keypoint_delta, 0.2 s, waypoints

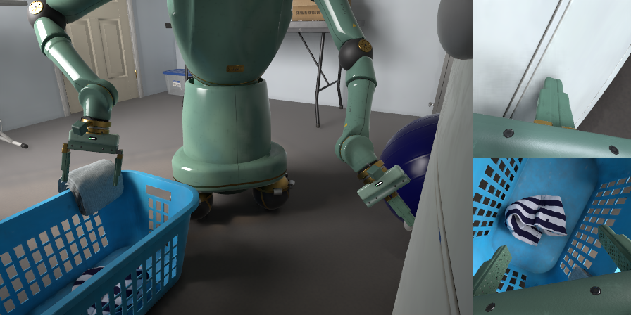R -377 367 739, -15 94 -29, -96 -21 -17, 110. L 402 433 638, 53 63 -57, -68 71 17, 0. Camera 741, 0 39 92, 100 1 0

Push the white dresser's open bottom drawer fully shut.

R501501498500500501500500500 L500503499490510502510489497
